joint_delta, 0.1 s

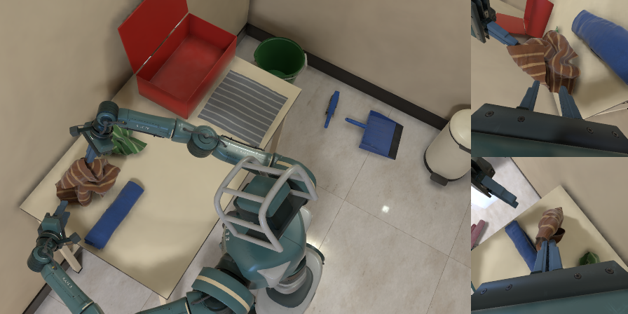R joints 106 -11 -88 13 -68 83 -39, 649 46 214, 19 43 -88, 91 -41 0, 2. L joints 77 49 -68 66 -46 60 -152, 630 218 150, 35 -85 -40, -21 35 -91, 39. Torso joints 263. Base. Camera -71 557 1758, 18 -44 -88, -87 -50 7

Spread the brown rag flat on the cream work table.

R500500500500500500500502 L457538515581528408556500 B500500500
